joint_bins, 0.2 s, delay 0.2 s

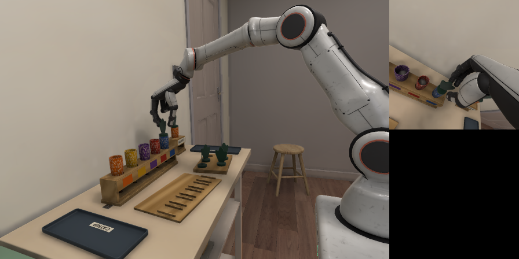R joints 20 27 72 5 53 -44, 772 -181 954, 2 1 -100, 100 2 2, 27, tips 21 42 177, 34 91 178, 9 90 178, -14 60 86, -31 57 79. Torso joints 356. Base. Camera 227 621 1103, 44 -88 -19, -90 -44 -4

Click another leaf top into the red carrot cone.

136 111 154 124 117 141 54 128 128 128 128 128 128 128 128 128 128 127 128 127 128 129 128 128 128 128
